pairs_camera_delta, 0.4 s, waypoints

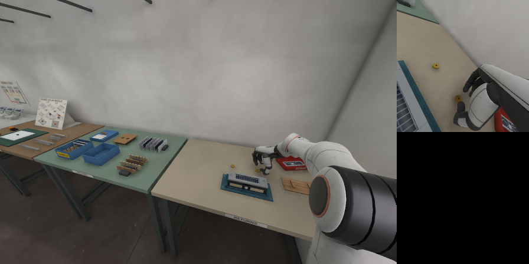R 362 218 791, -1 87 48, -16 -48 86, 18, tips 24 38 154, 24 93 156, 9 62 105, -14 57 94, -30 56 84. Base. Camera 576, 0 -89 -45

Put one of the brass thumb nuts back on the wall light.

position x=-1 y=+10 z=+7 rotation rx=+0.0 ry=+0.6 rz=+0.2 grip=-2 thumb thumb_x=+0 thumb_y=+1 thumb_z=+1 index index_x=+0 index_y=+1 index_z=+0 middle middle_x=+0 middle_y=+0 middle_z=+2 ring ring_x=-1 ring_y=+0 ring_z=+0 little little_x=+0 little_y=+0 little_z=+1 | base forward=+0 left=+0 turn_left=+0.0
